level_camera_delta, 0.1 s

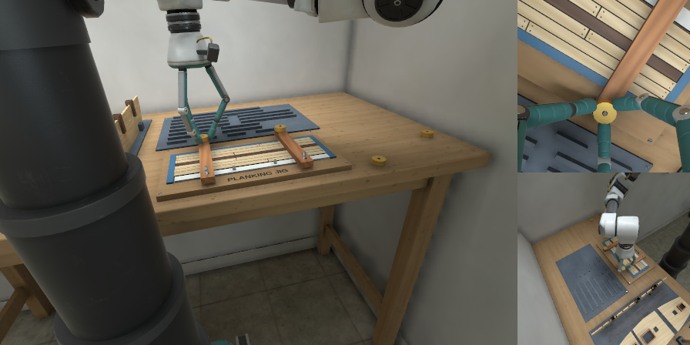R -136 206 551, 0 100 0, -97 0 -23, 19, tips 0 -15 198, 15 8 200, -14 9 200. Base. Camera 1070, -3 49 87, 100 6 0

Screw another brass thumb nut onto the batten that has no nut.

R500500499500536500485t500510496i484491494m516491495 B500500500
